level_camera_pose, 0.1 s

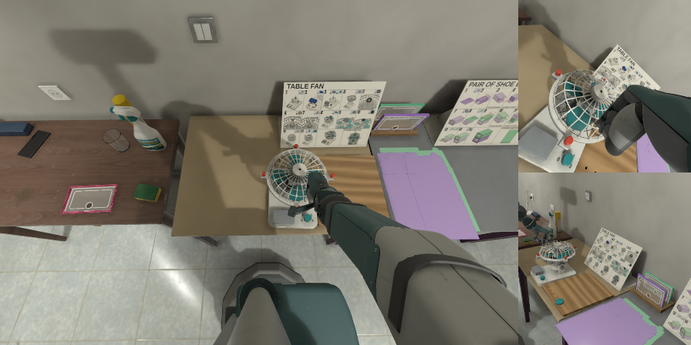R 161 640 224, 0 100 0, 12 0 99, 0, tips 21 44 81, 18 47 124, 6 44 74. Base. Head 90 65. Camera 884, 0 91 42, 100 0 0
R540660306500600500512500599000t500500500i500500500m500500500 B500500500 E500500

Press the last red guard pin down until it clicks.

R550660316500600500518500598000i500501500
